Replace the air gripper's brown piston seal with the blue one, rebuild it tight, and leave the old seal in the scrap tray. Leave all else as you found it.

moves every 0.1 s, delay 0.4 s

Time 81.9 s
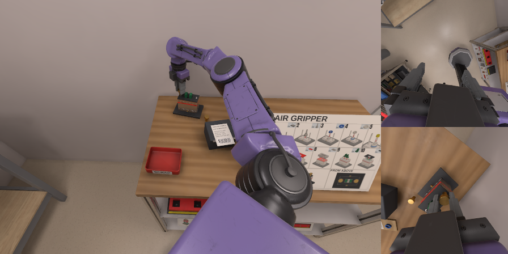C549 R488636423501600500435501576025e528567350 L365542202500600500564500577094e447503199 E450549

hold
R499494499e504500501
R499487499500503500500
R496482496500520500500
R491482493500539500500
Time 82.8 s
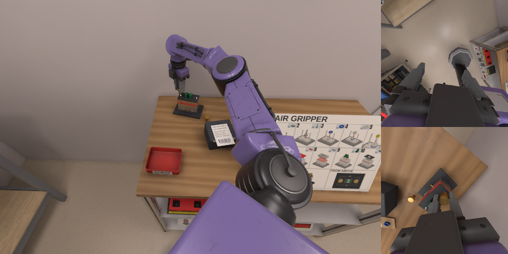C549 R487633422500600500436500577025e529567350 L365542202500600500564500577094e447503199 E450549

R479516485499566500500e491499498
R480518485500566500500e491500499
R481520485500566500500
R483522486500566500500
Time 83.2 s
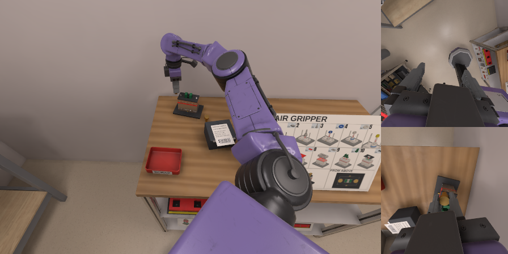C549 R482632419500600500492500600025e529563350 L365542202500600500564500577094e447504200 E450549

R484524488500566500500
R486525490500566500500
R489527492500566500500
R492528494500566500500
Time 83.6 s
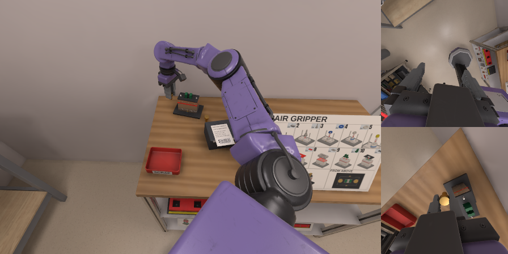C549 R476637414501600500559500581025e526563350 L365542202500600500564500577094e447504200 E450549

R494529495501566500500e487509498
R496529497501565500500e488513499
R498525498501555500500
R499519499500542500500
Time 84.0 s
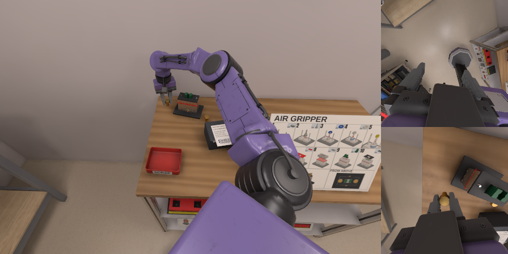C549 R471645411501600499597500523025e521564349 L365543202500600500564500577094e447504200 E450549

R500511500500525500500
R501506500500513500500
hold
hold
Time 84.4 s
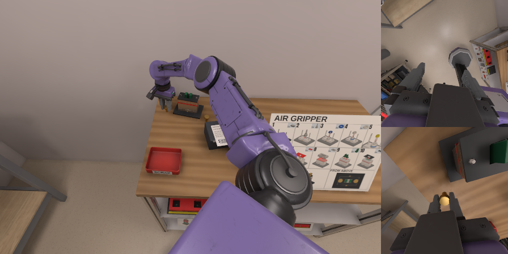C549 R470654409501600500590499456025e517567348 L365542202500600500564500577094e447503200 E450549

hold
hold
R499507499
R499514499
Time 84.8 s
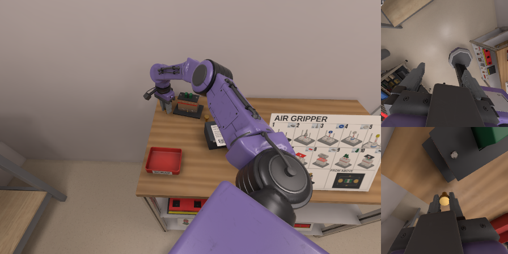C549 R470657409500600499578499437025e515568348 L365542202500600500564500577094e447504200 E450549

R499516499
R499512500
R500507500501500501500
R500503500501500501517
hold
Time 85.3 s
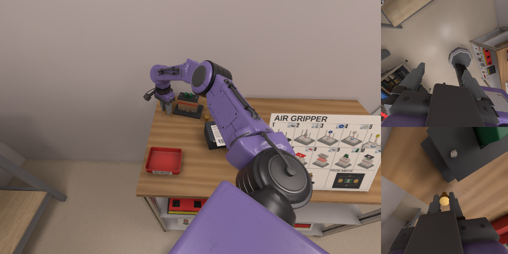C549 R470659409500600499578499437025e515569348 L365542202500600500564500577094e447504200 E450549

R500501499500500500500
hold
hold
R500500500
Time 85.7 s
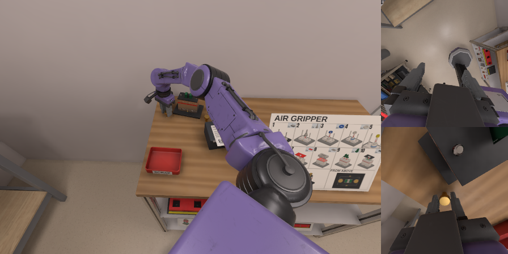C549 R469662409500600500578500437042e514571348 L365542202500600500564500577094e447504200 E450549

hold
hold
R500488500
R500476500500503500500
